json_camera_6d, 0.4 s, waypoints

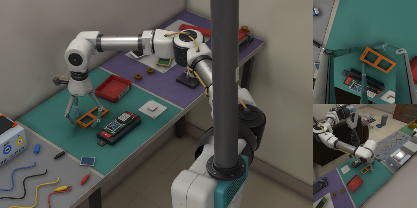R -265 68 1857, -5 79 61, 61 -46 64, 63, tips 0 -31 197, 38 17 199, -37 17 199. Camera 1248, 2 -77 -63
{"arm": {"position": [-0.265, 0.068, 1.857], "rotation": [-0.788, -0.404, 0.465, 0.614, -0.457, 0.643], "gripper": 0.063, "thumb": [0.000, -0.031, 0.197], "index": [0.038, 0.017, 0.199], "middle": [-0.037, 0.017, 0.199]}}

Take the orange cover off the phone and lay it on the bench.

{"arm": {"position": [-0.264, 0.038, 1.833], "rotation": [-0.788, -0.404, 0.465, 0.614, -0.458, 0.643], "gripper": 0.081, "thumb": [0.000, -0.043, 0.199], "index": [0.041, 0.024, 0.199], "middle": [-0.040, 0.024, 0.199]}}
